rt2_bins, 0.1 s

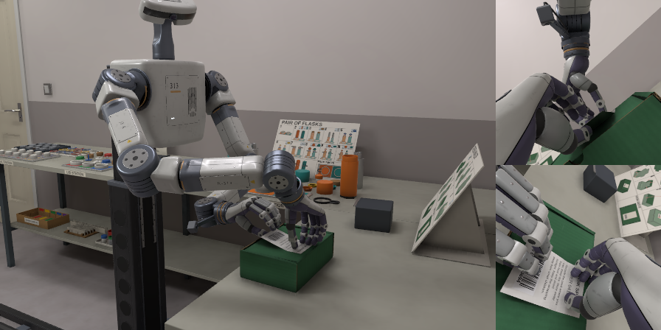R 624 -148 886, 1 0 -100, 16 99 0, 24, tips 15 27 124, 21 66 125, 4 66 125, -13 67 121, -28 69 110. L 543 -151 900, 88 3 -47, -47 14 -87, 16, tips 16 -29 124, 21 -60 125, 4 -61 125, -13 -58 121, -28 -62 109. Base. Camera 1060 -1052 1280, -53 82 -20, 84 55 0

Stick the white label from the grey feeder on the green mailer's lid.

0 128 128 128 128 128 128 182 128 128 128 128 128 128 128 128 128 128 128 128 128 128 128 128 128 129 128 128 128 205 128 129 129 128 128 128 128 128 128 128 128 128 128 128 128 128 128 128
